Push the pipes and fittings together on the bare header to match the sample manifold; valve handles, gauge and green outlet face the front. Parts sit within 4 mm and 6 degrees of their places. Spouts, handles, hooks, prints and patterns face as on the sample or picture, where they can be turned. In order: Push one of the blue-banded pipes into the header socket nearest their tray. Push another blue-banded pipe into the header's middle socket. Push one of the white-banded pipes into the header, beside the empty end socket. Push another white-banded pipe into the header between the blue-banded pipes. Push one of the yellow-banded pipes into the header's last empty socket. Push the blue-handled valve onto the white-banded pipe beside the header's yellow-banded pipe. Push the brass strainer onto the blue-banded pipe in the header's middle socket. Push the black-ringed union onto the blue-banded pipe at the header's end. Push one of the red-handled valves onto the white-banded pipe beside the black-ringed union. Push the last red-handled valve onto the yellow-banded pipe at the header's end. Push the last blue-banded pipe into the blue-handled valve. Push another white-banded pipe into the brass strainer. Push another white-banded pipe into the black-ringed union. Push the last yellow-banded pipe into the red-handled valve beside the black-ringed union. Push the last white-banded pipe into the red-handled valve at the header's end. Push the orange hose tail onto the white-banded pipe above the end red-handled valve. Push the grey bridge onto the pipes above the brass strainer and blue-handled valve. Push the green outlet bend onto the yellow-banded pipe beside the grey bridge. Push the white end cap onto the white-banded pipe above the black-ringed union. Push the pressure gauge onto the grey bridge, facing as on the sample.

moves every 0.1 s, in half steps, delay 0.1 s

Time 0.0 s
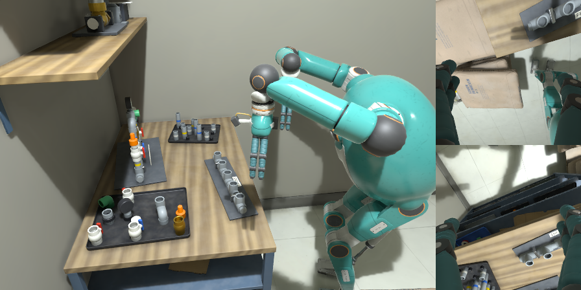C530 R564635533500600500475500403126t500425646i512574647m488574647e577587605 L524618427500600499524501597126t500575645i512426647m488426647e586584396

hold
R500492500 L500494500
R500478500500500502500e498502496 L502478500500500502500e502484498
R502460500e500494492 L504458500e504468498
R502446498500500502500e506478490 L504446500502500502500e502458500
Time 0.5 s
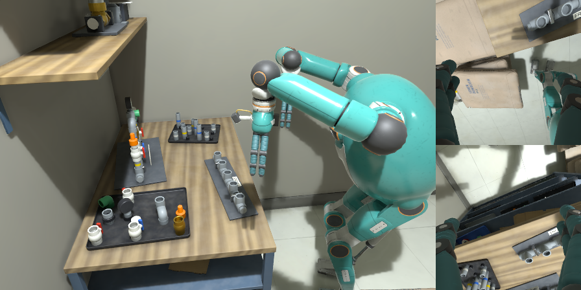C530 R564629533499600500475500403126t500425646i512574647m488574647e577586604 L524612427498600499524501597126t500575645i512426647m488426647e587580396

R502446500502500502500e510472490 L502446500e502458502
R502454500e514468493 L502454500e504458502
R500460500e518466495 L500460500500500502500e504458502
R500462498e520466495 L500462500e504460502
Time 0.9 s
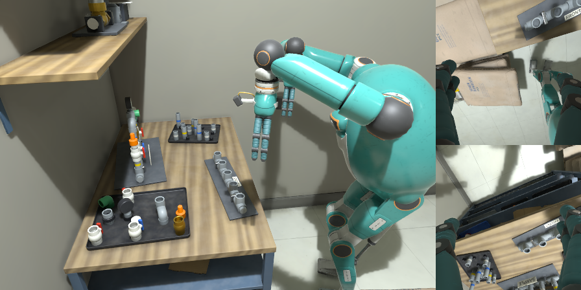C530 R565618533498600501475501403126t500425646i512574647m488574647e580579602 L525601427497600500524501597126t500575645i512426647m488426647e587571396

R500464498e522468493 L500464500e504462504
R500470500e524478493 L500472500e498470506
R498478500e528484493 L496480500498500498500e496478508
R496496502498500496500e524498493 L494500502498500494500e489490512
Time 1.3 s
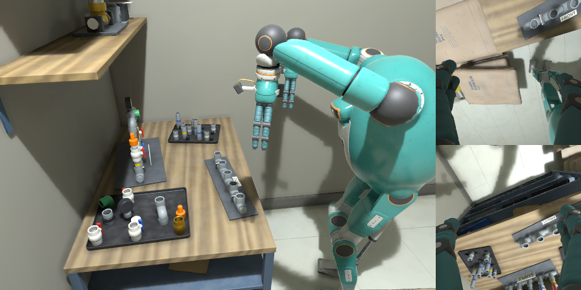C530 R564611533498600501475501403126t500425646i512574647m488574647e586573600 L525594427497600500524501597126t500575645i512426647m488426647e588564397

R496510502e510514496 L494512504e488506507
L496512502
hold
hold
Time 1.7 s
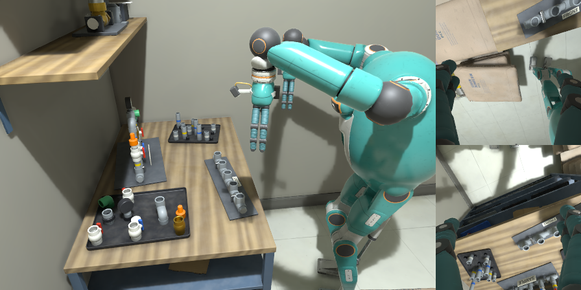C530 R564612533501600500475500403126t500425646i512574647m488574647e587575600 L524596427500600499524501597126t500575645i512426647m488426647e586565398

hold
B502500503
B507500512
R498500500 B515500525
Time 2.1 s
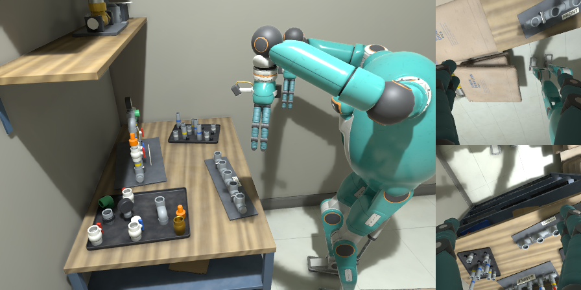C530 R563612532500600500476500403126t500425646i512574647m488574647e585575599 L524595426499600499522501597126t500575645i512426647m488426647e587565398

B524501538
B531501550
L494500499 B537501559
B542502567
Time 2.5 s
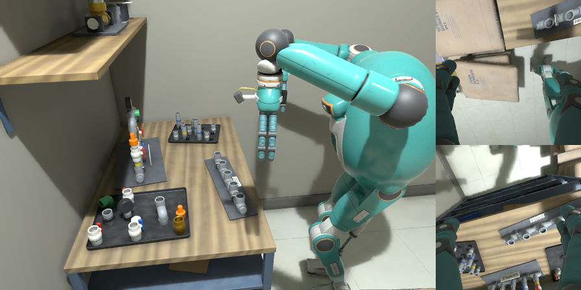C530 R549612521500600500490500400126t500425646i512574647m488574647e561575591 L526596410499600499508501600126t500575645i512426647m488426647e592565391

B544503572
B545503574
B545502573
B544502571
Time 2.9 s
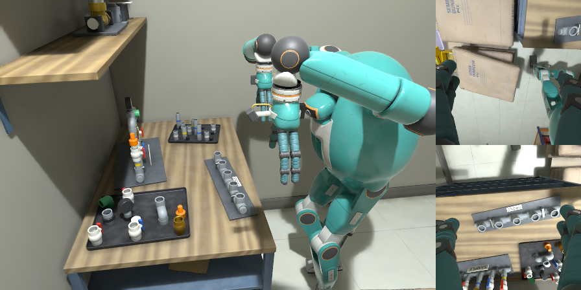C530 R530612499500600500513500401126t500425646i512574647m488574647e526575570 L532595386500600499486501599126t500575645i512426647m488426647e601565383

B541502566
B536502559
B530502550
B523501539
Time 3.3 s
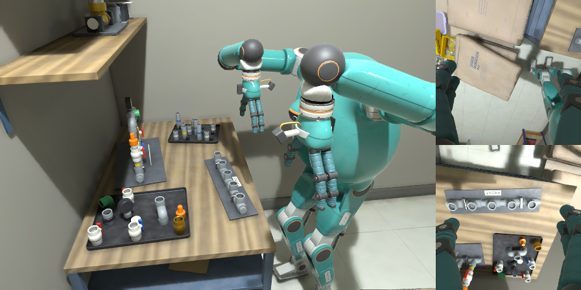C530 R519612479500600501531500405126t500425646i512574647m488574647e502575548 L542596369500600499468501595126t500575645i512426647m488426647e611565378

B516500526
B508500513
hold
hold
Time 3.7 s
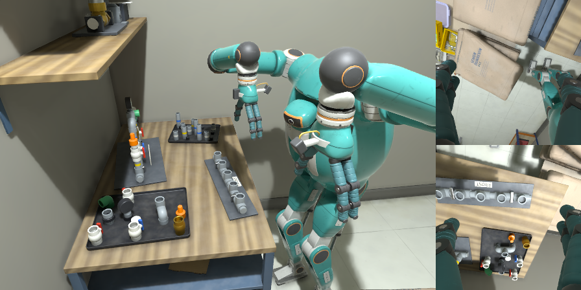C530 R517612473500600501536500407126t500425646i512574647m488574647e497575541 L545595364500600499463501593126t500575645i512426647m488426647e613565377

hold
hold
hold
hold
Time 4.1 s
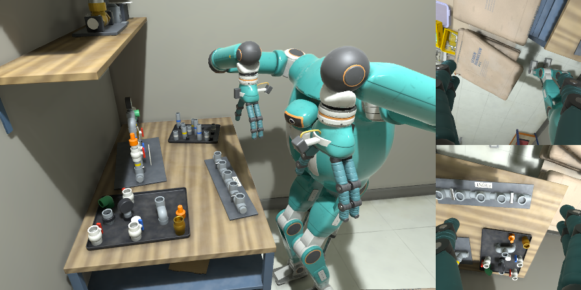C530 R517612473500600500536500407126t500425646i512574647m488574647e497575541 L546595364500600499463501593126t500575645i512426647m488426647e613565377

hold
hold
R500500500 L500500500 E490500
E464499
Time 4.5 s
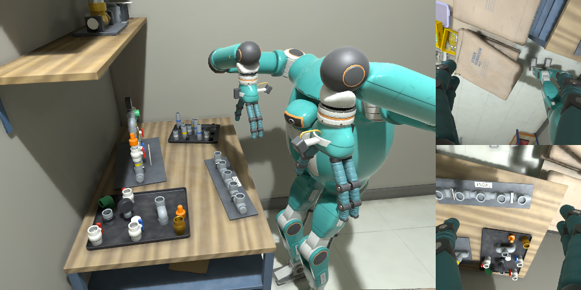C530 R517612473500600500536500407126t500425646i512574647m488574647e497575541 L546595364500600499463501593126t500575645i512426647m488426647e613565377

E433497
E409496
E404496
E420497
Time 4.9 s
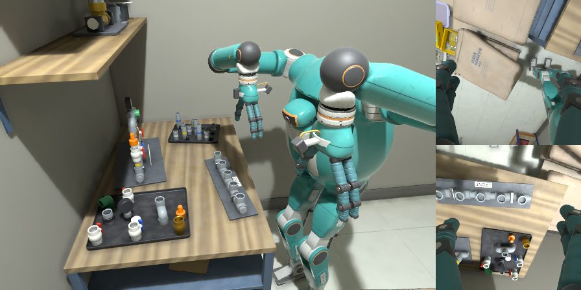C530 R517612473500600500536500407126t500425646i512574647m488574647e497575541 L546595364500600499463501593126t500575645i512426647m488426647e613565377

E451498
hold
hold
hold
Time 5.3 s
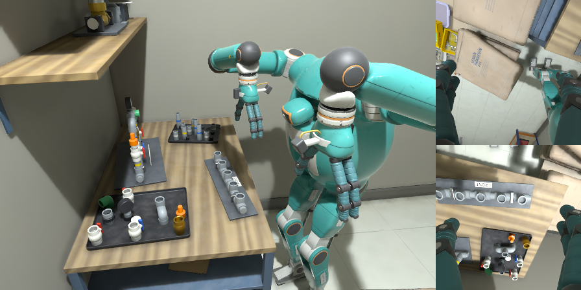C530 R517612473500600500536500407126t500425646i512574647m488574647e497575541 L546595364500600499463501593126t500575645i512426647m488426647e613565377

hold
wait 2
R494500513500502500500t500506500i500494500m500494500e497488518
R485500528500506502500t500512500i500488500m500488500e494472540
R473500552500510502500t500511500i500489500m500489500e491460567
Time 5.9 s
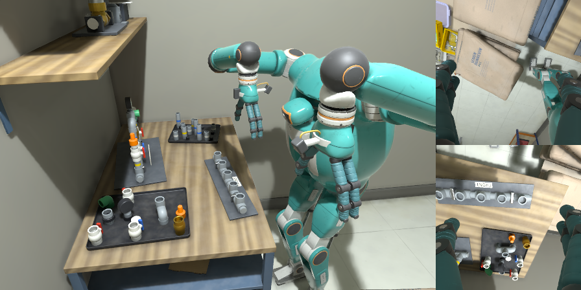C530 R516612476499600500534500406119t500431646i512567647m488567647e496572545 L546595364500600499463501593126t500575645i512426647m488426647e613565377

R462500575500514502500t500509499i500490499m500490499e490472590
R453498592497518504500t500507500i500489500m500489500e490492604
R450500599499518504500t500506500i500489500m500489500e495502609
R447502603500518502500t500506500i500488500m500488500e503504610
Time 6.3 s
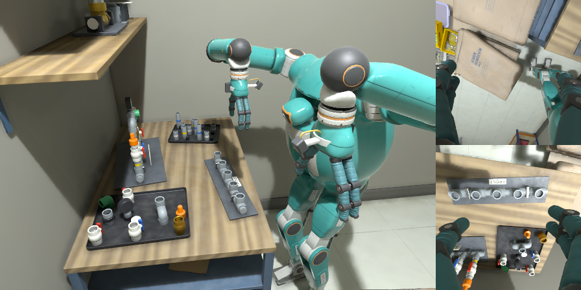C530 R508612492497600499524500403097t500441646i512555647m488555647e494569567 L546596364500600499463501593126t500575645i512426647m488426647e613565377

R450498601499518504500t500507500i500489500m500489500
R450500601501520504500t500507500i500489500m500489500
R450500599501520504500t500508500i500488500m500488500
R448500599501520504500t500509500i500488500m500488500
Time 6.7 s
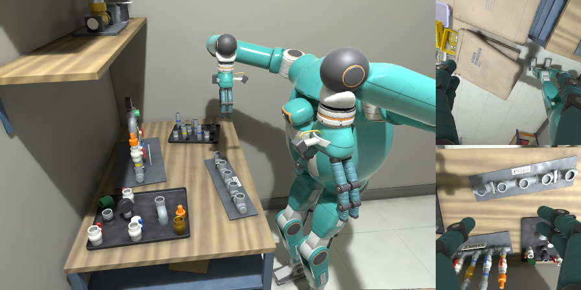C530 R495612518494600499507500400073t500450646i512540647m488540647e499570591 L546595364500600499463501593126t500575645i512426647m488426647e613565377

R448500601501520504500t500509500i500488500m500488500
R450500601502518502500t500509500i500495500m500495500
R450498599499518504500t500510500i500495500m500495500
R450500599501520504500t500512500i500496500m500496500e554488571
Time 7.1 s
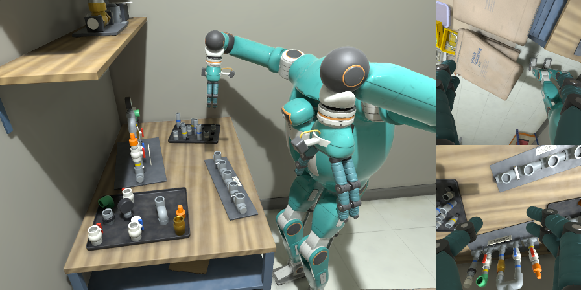C530 R485612537492600500495500400054t500460646i512531647m488531647e508570610 L546595364500600499463501593126t500575645i512426647m488426647e613565377

R450500599501520504500t500503499i500497499m500497499
R448500601501520504500t500513497i500488497m500488497
R448502599501518504500t500503500i500499500m500499500
R448500601501518504500t500513497i500492498m500492498
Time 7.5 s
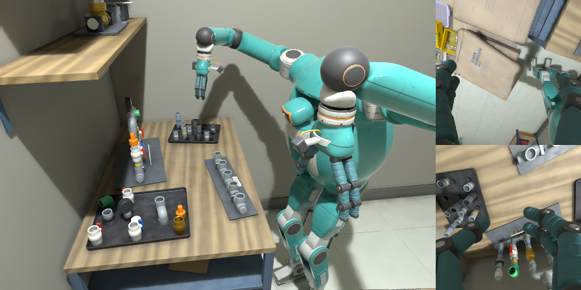C530 R474612560489599502480500402034t500471644i512523645m488523645e520567622 L546595364500600499463501593126t500575645i512426647m488426647e613565377

R450500599501518504500t500499501i500505501m500505501
R450508599501520504500i500504501m500504501
R450518601501520504500
R450538599503520505500
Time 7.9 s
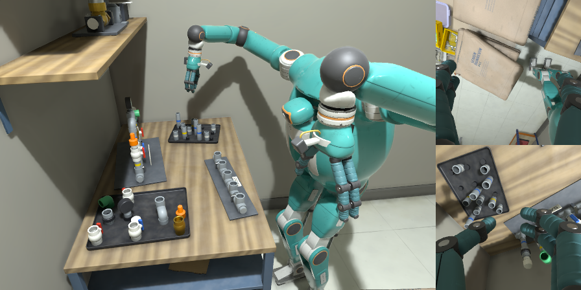C530 R463614582487599504466500406035t500473645i512525646m488525646e527567628 L546595364500600499463501593126t500575645i512426647m488426647e613565377

R448560599503518505500
R448578599501518504500
R449588601501520504500
R450592599503520505500
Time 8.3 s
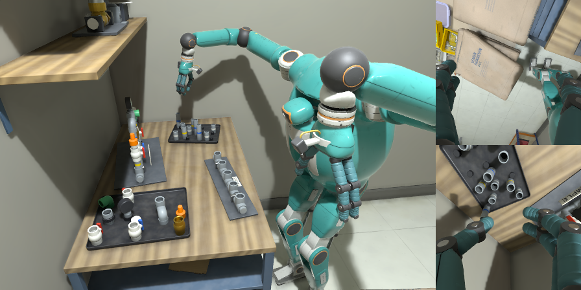C530 R450630608485599508451500413037t500472645i512526647m488526647e528570630 L546595364500600499463501593126t500575645i512426647m488426647e613565377

R448590597503518505500
R451586591501518504500
R457576580501516504500
R469556558504512503500e475526482
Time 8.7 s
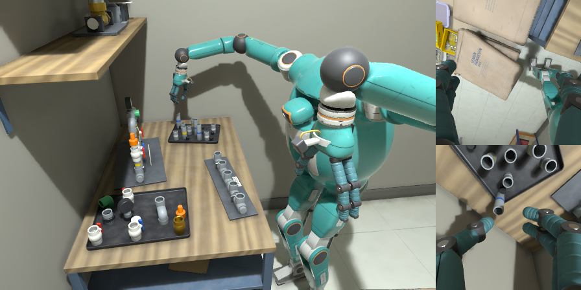C530 R441646626485598511440500420037t500472645i512526647m488526647e522579628 L546595364500600499463501593126t500575645i512426647m488426647e613565377

R481534533502506502500e482516487
R490514513500502502500
hold
hold
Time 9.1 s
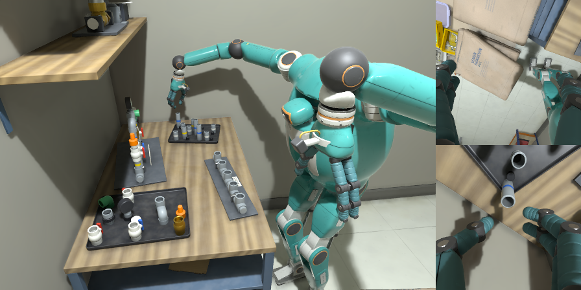C530 R437653633484598513437500422037t500472645i512526647m488526647e520582626 L546595364500600499463501593126t500575645i512426647m488426647e613565377

hold
R502520498
R504538499
R504544499
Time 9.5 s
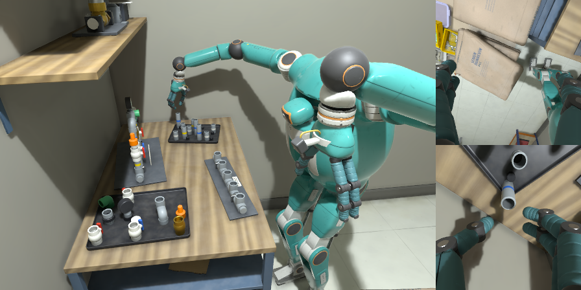C530 R438657633484598513437500422037t500472645i512526647m488526647e520583626 L546595364500600499463501593126t500575645i512426647m488426647e613565377

R502540500502502500500
R502536500
R500532500
R500526500
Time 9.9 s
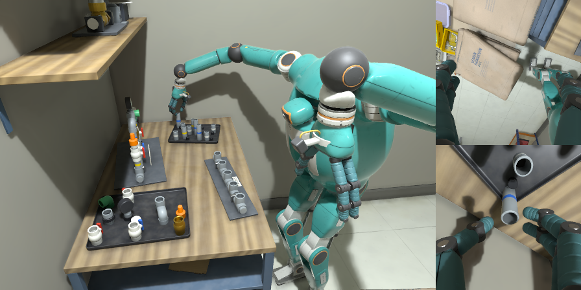C530 R438665633484598514436501423037t500472645i512526647m488526647e519587625 L546595364500600499463501593126t500575645i512426647m488426647e613565377

R500520500
R500510500
hold
hold
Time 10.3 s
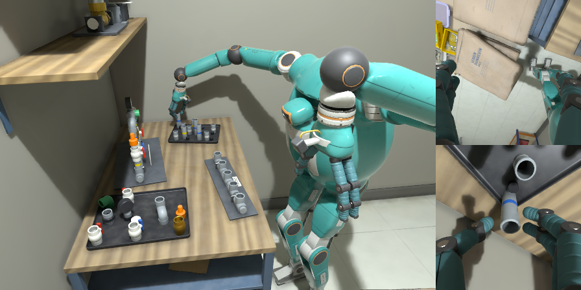C530 R438668633484598514437501423037t500472645i512526647m488526647e519588625 L546595364500600499463501593126t500575645i512426647m488426647e613565377

hold
Rt500508500i500492500m500492500
Rt500512500i500488500m500488500
Rt500512500i500488500m500488500
Rt500503499i500497499m500497499
Rt500512495i500491496m500491496
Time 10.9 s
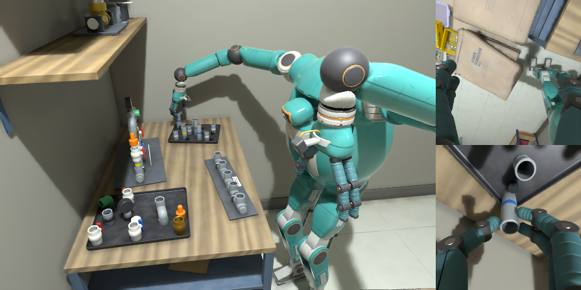C530 R438668633484598514436501423019t500481646i512517647m488517647e519588625 L546595364500600499463501593126t500575645i512426647m488426647e613565377

Rt500524488i500482492m500482492
Rt500530483i500477489m500477489
Rt500528484i500478490
Ri500477490m500476489
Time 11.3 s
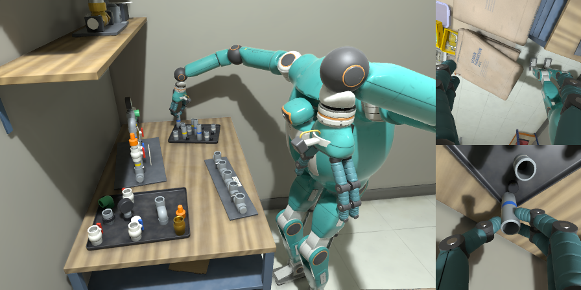C530 R438668633484598514436501423014t500485644i512515645m488516646e519588625 L546595364500600499463501593126t500575645i512426647m488426647e613565377

Rt500527485
hold
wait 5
R500494500
R500482500
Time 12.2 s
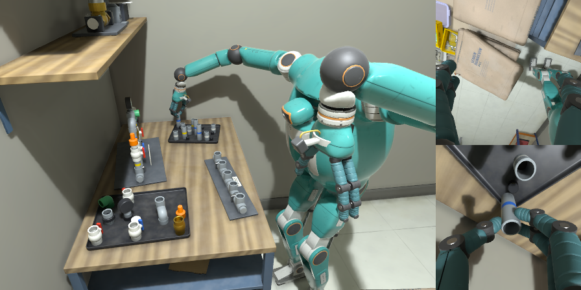C530 R438667633484598514437501423014t500485644i512515646m488516646e519588625 L546595364500600499463501593126t500575645i512426647m488426647e613565377

R503460496
R506434489
R515418470
R529414446
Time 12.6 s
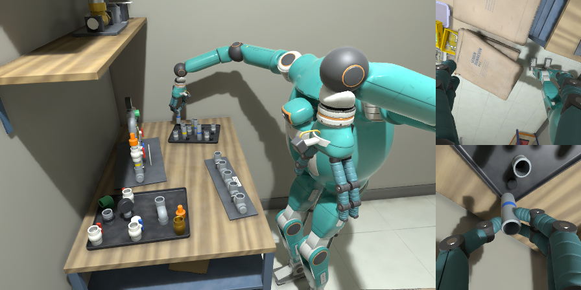C530 R440654630484598514436500423014t500485644i512515646m488516646e522581627 L546595364500600499463501593126t500575645i512426647m488426647e613565377

R542430426
R551452409498500500500
R554476403498500498500
R554490401
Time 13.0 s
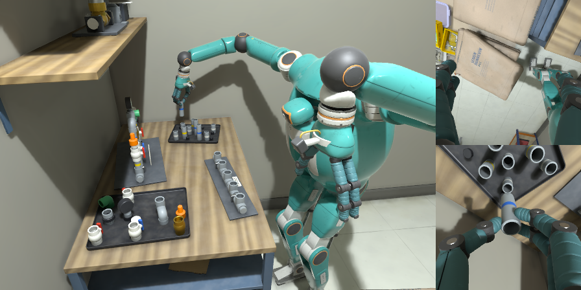C530 R449644614484598514436500423014t500485644i512515646m488516646e528573630 L546595364500600499463501593126t500575645i512426647m488426647e613565377

R554498399
R554500399498500498500t500526486m500475489
R554500399e485500490
R554502399e478502484
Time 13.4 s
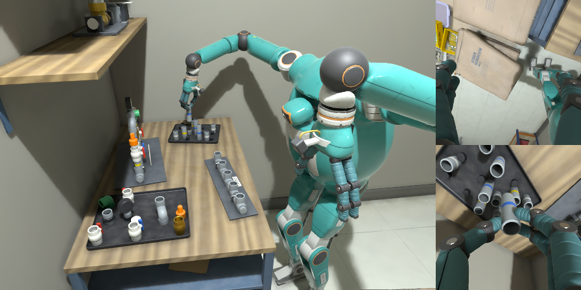C530 R461643592485598514436501423014t500485644i512515646m488516646e526573629 L546595364500600499463501593126t500575645i512426647m488426647e613565377

R554500401498500498500
R554502401
R554500401
R554500399498500498500
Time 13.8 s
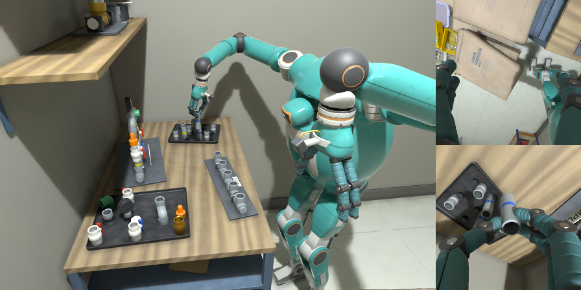C530 R473643570485598513437501423014t500485644i512515646m488516646e519576624 L546595364500600499463501593126t500575645i512426647m488426647e613565377

R554500399
R554500401e447520441
R552502405
R549504411
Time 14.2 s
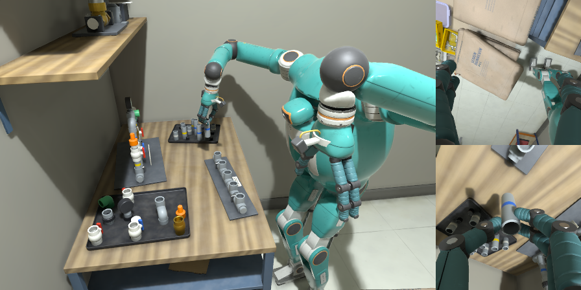C530 R485643548486598513437501423014t500485644i512515646m488516646e507581611 L546595364500600499463501593126t500575645i512426647m488426647e613565377

R540510429498500498500
R526516453
R514516476
R506508491
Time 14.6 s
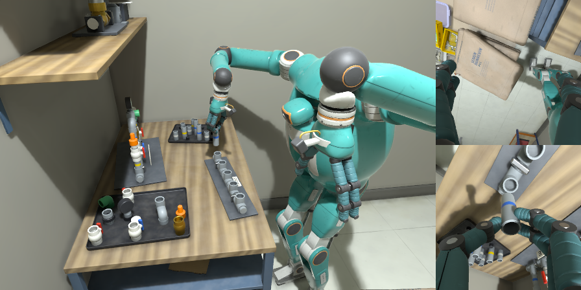C530 R492646534486598512437501423014t500485644i512515646m488516646e501586601 L546595364500600499463501593126t500575645i512426647m488426647e613565377

hold
hold
R500512500496500499500
R502524502492500501500
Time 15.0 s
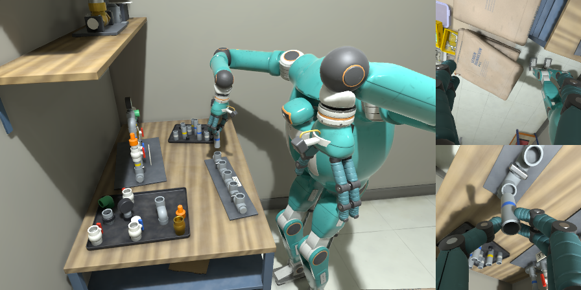C530 R492647533487598512437501423014t500485644i512515646m488516646e501586601 L546595364500600499463501593126t500575645i512426647m488426647e613565377

R502528502489498502500
R502526500491498503500
R502522500
R500516500498500500500
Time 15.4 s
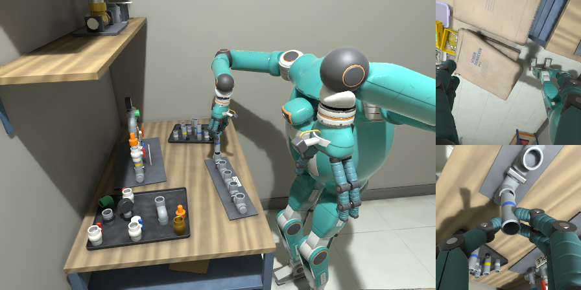C530 R493653534485599506437495422014t500485644i512515646m488516646e503589604 L546595364500600499463501593126t500575645i512426647m488426647e613565377

R498512500
R500512502
R502516502
R502520502
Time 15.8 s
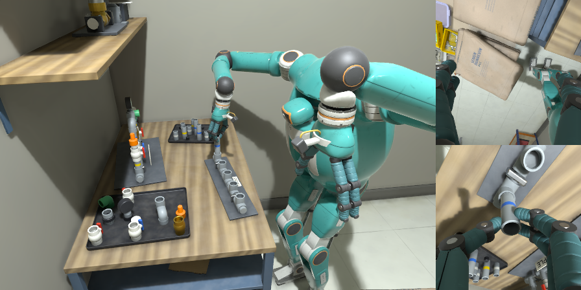C530 R493655534485599505437494422014t500485644i512515646m488516646e503590605 L546595364500600499463501593126t500575645i512426647m488426647e613565377

R500522502
R499524504
Rt500527485m500476490
hold
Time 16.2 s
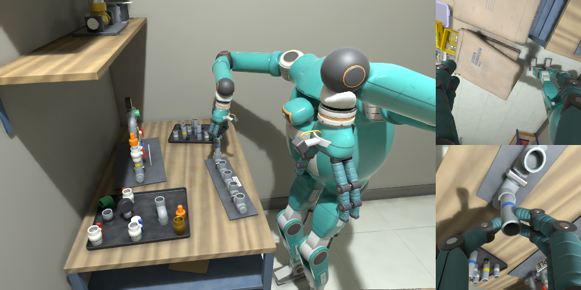C530 R493656534485599504437494422013t500485643i512515645m488516646e503591605 L546596364500600499463501593126t500575645i512426647m488426647e613565377

hold
hold
R500512502t500520490i500483493m500482493
R500508502t500507497i500494498m500493498
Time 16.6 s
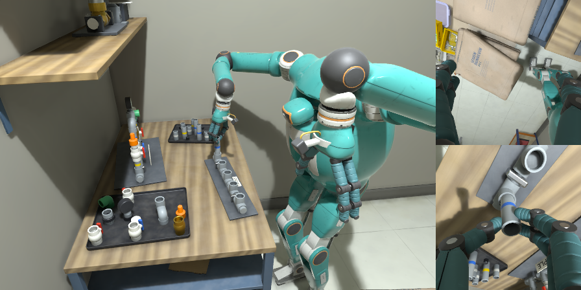C530 R493656534485599504437494422013t500486643i512515646m488517646e503591605 L546596364500600499463501593126t500575645i512426647m488426647e613565377

R500504500t500499500i500501500m500501500
R500502500t500498500i500502500m500502500
Rt500498500i500503500m500503500
R500500502t500497500i500504500m500504500
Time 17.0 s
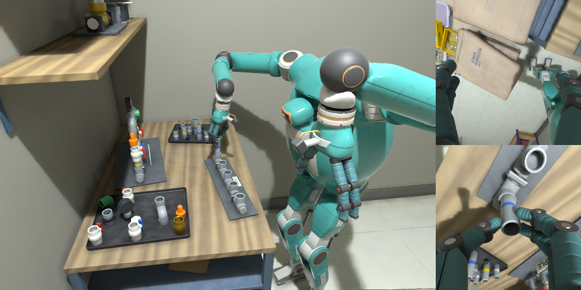C530 R493656533485599505437494422018t500483643i512518646m488519646e503591605 L546595364500600499463501593126t500575645i512426647m488426647e613565377

R500488502t500490501i500509500m500508500
R500474502i500510500m500508500
R497460508t500493502i500507501m500505501
R493454519500500498500t500497501i500502501m500502500
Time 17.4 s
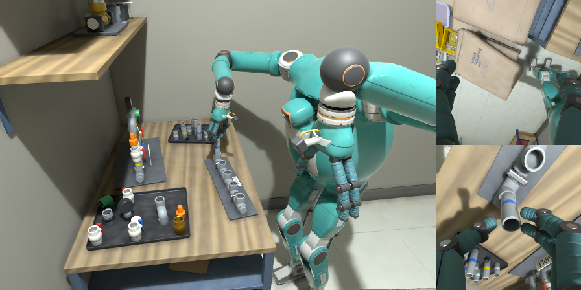C530 R492651534485599505437495422037t500473645i512527646m488527646e503588606 L546595364500600499463501593126t500575645i512426647m488426647e613565377

R481466546499500496500
R470486572499500494500
R465498592499500494500e557462572
R461502605497500493500
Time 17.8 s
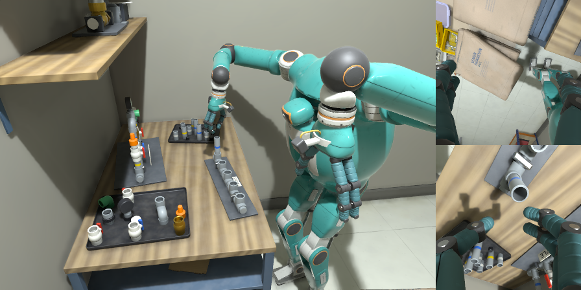C530 R487646549489599504437496422038t500472645i512527647m488527646e512580618 L546595364500600499463501593126t500575645i512426647m488426647e613565377

R456502609497500493500
R456502609497500491500
R458514609499500492500
R458528609499500494500
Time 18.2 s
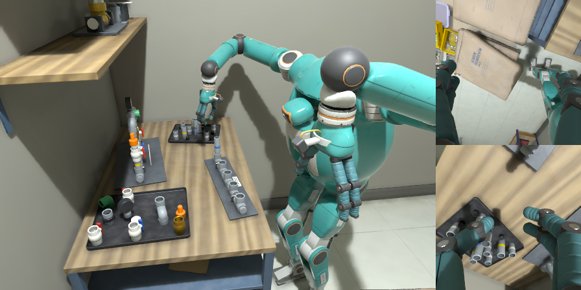C530 R478648573495600501437498423038t500472645i512527647m488527646e526574629 L546595364500600499463501593126t500575645i512426647m488426647e613565377

R459548603497500493500
R464558589499500494500
R473552567501500496500
R486534540500498498500
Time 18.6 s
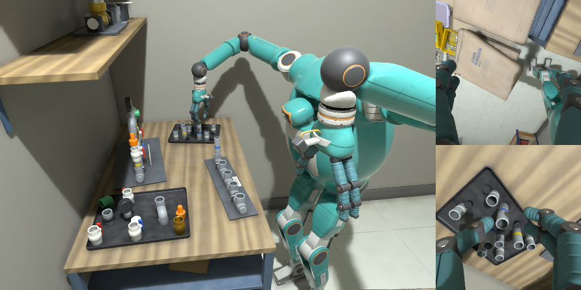C530 R470658592500600500436500423038t500472645i512527647m488527646e529575632 L546595364500600499463501593126t500575645i512426647m488426647e613565377

R493516517
R499506504500500500500
R500500500
hold
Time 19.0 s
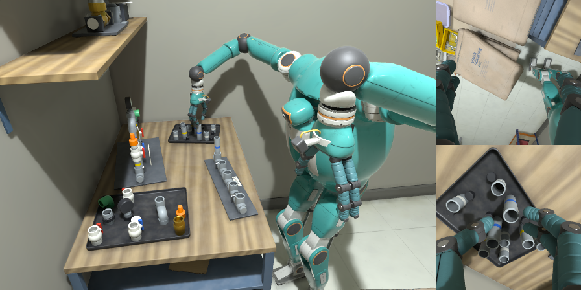C530 R470660595500600500437500422038t500472645i512527647m488527646e529576632 L546595364500600499463501593126t500575645i512426647m488426647e613565377

R498502500
R498512500
R498524500
R496528499
R498524500
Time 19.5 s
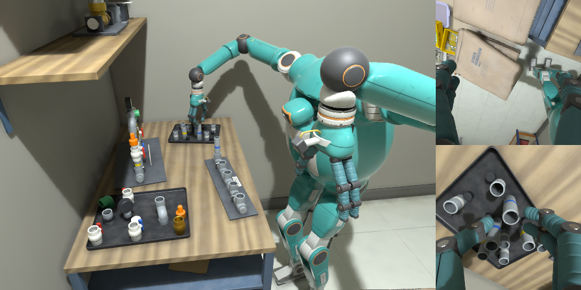C530 R469664595500600500437500422038t500472645i512527647m488527646e527578631 L546595364500600499463501593126t500575645i512426647m488426647e613565377

R500520500
R500516500
hold
hold
